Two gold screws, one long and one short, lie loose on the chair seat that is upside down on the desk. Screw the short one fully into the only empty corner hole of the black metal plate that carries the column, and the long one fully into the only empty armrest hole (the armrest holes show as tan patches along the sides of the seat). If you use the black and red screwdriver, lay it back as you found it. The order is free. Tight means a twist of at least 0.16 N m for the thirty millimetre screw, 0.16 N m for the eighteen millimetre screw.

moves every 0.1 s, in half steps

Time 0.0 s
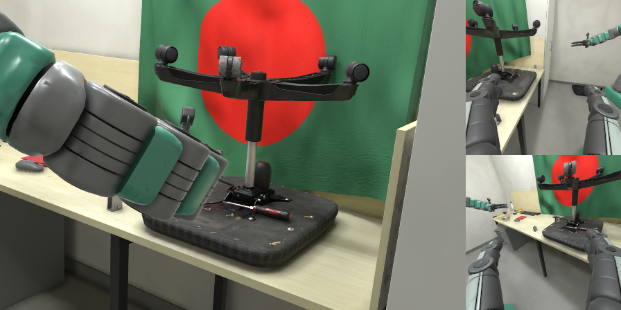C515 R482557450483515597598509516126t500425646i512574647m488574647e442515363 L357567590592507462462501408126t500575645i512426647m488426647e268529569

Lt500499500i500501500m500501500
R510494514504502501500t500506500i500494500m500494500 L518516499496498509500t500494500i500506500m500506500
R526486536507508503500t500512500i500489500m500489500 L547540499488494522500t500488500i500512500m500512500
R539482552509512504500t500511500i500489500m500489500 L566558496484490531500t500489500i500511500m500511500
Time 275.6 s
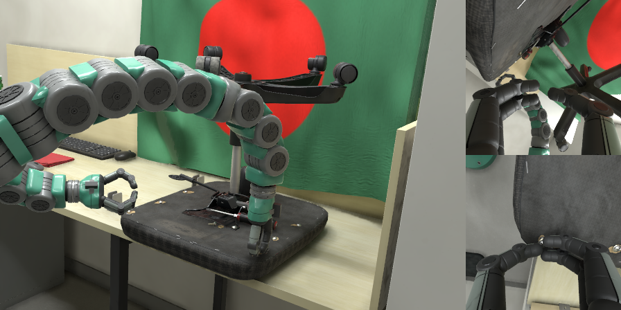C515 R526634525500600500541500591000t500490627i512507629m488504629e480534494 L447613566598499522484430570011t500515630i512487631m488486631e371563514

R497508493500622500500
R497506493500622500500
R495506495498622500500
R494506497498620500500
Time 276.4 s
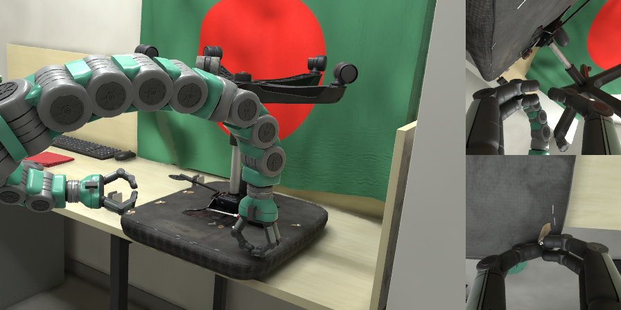C515 R524634525500600500584500446000t500490627i512507629m488505629e479534493 L447613566598499522484430570011t500515630i512487631m488486631e371563514

R494508501500622500500
R495508503498622500500
R497508504498620502500e501504506
R499508506500624502500e501506506
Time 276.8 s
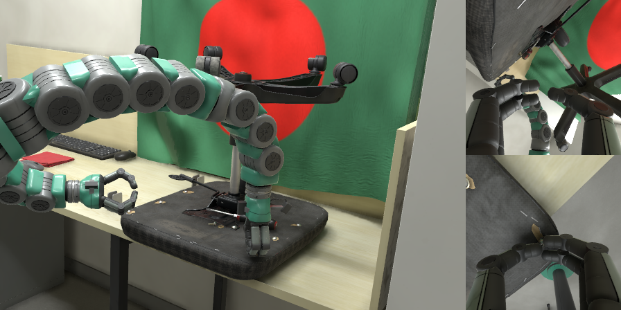C515 R524634525500600500525500403000t500490627i512508629m488505629e478534493 L447613566598499522484430570011t500515630i512487631m488486631e371563514

R499508504500618500500t500501500
R500508502500576500500t500501500i500499500
R498508500t500499500i500501500
Rt500498500m500502500
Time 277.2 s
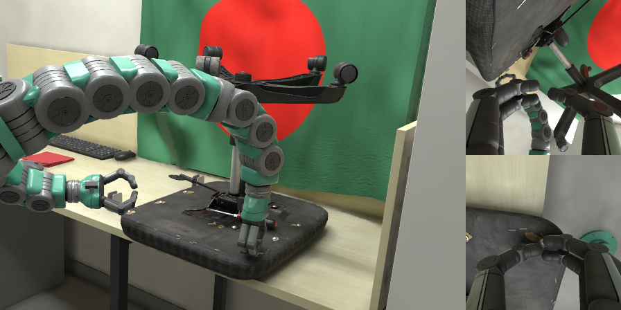C515 R524634526500600500461500408000t500490627i512508629m488505629e477534494 L447613566598499522484430570011t500515630i512487631m488486631e371563514

R498506500500500502500t500497500i500503500m500503500
R498506500t500497501i500504501m500503500
Rt500496501i500505501m500504500
Rt500496501i500504501
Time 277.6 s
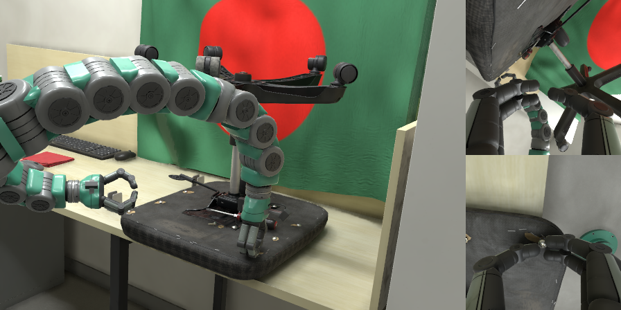C515 R524634526500600500460500408006t500487627i512511628m488508629e478535494 L447613566598499522484430570011t500515630i512487631m488486631e371563514

R498504498500476500500i500503501
R499500496500430500500t500499500i500501500
R501500494500392500500t500501501i500500501m500504501
R503500494500380500500i500501501
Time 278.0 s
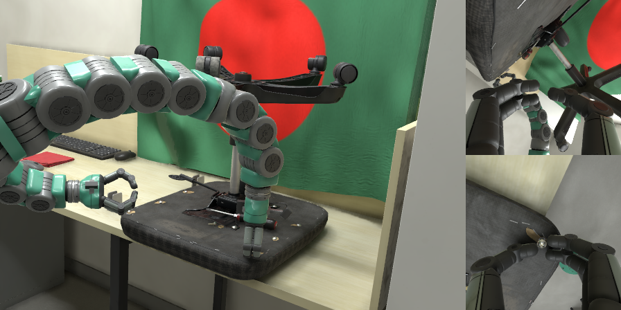C515 R523635525500600500501500400011t500484628i512513629m488510629e478534494 L447613566598499522484430570011t500515630i512487631m488486631e371563514

R503500494500378500500
R503498494500378500500t500500501m500502501
R505500497500378500500
R507500497500378500500
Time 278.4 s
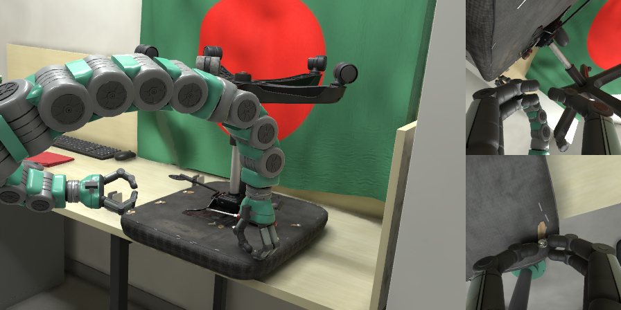C515 R524635524500600500576500435012t500485629i512514630m488514630e479534493 L447613566598499522484430570011t500515630i512487631m488486631e371563514

R507500497502378500500
R506500499502380500500i500500501
R506500499500380500500
R506500503500378500500
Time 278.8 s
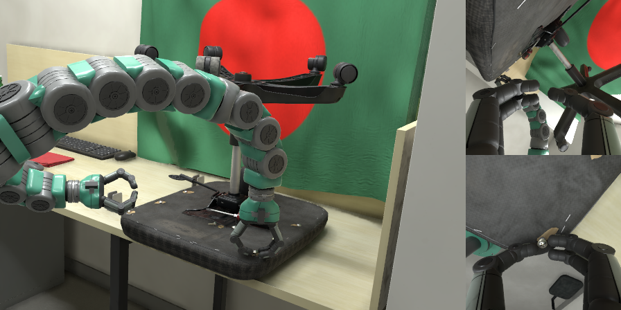C515 R525635524500600500599500515013t500485629i512514631m488514630e480534493 L447613566598499522484430570011t500515630i512487631m488486631e371563514

R505498505500378500500
R503500505500380500500
R504500503500380500500
R503500505500376500500
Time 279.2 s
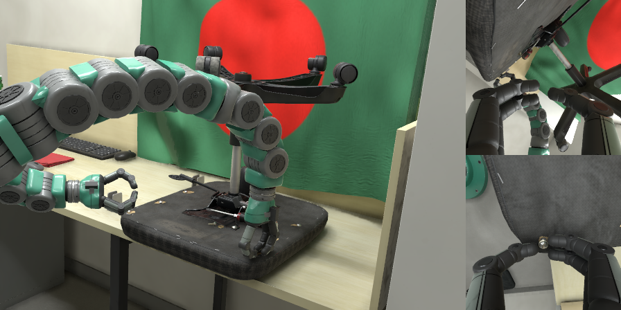C515 R526635525500600500554500584012t500485629i512514631m488514630e481534494 L447613566598499522484430570011t500515630i512487631m488486631e371563514

R503498507500374500500
R498500508500374500500
R499500506502374500500
R497500506500372500500
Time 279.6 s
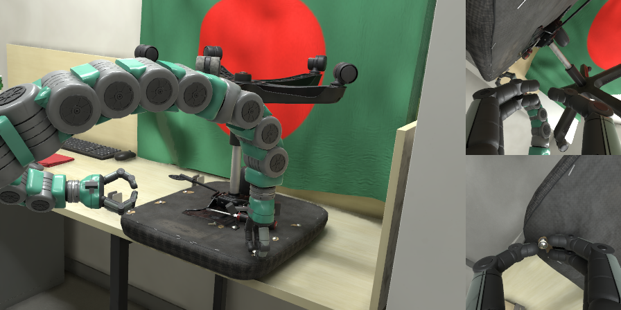C515 R526635526500600500479500598012t500485629i512514631m488514630e481534494 L447613566598499522484430570011t500515630i512487631m488486631e371563514

R497500506500372500500
R493500505500372500500
R494500501500374500500t500502500i500498500m500499500
R494500501500374500500t500505500i500495500m500495500
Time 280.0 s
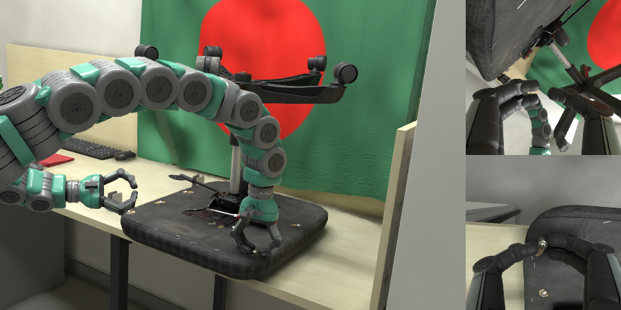C515 R525635527500600500406500534012t500485629i512514631m488514630e480534495 L447613566598499522484430570011t500515630i512487631m488486631e371563514

R494500501500376500500t500501500i500495500
R496500499500412500500t500499500i500495500m500495500
R498500500500464500500i500500499m500495500
R502500500500534500500m500495500
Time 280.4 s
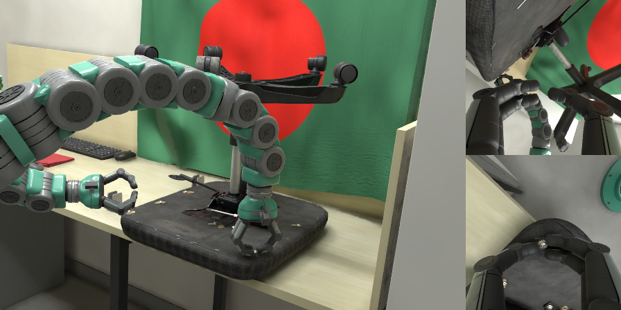C515 R524635527500600500403500474008t500485630i512511632m488508630e480533495 L447613566598499522484430570011t500515630i512487631m488486631e371563514

R504500501500590500500t500502499i500497499m500500499
R506500499500618500500t500507497i500493497m500498498
R506500499500626500500t500510494i500490495m500495496
R506500499500628500500t500511493i500490494m500494496
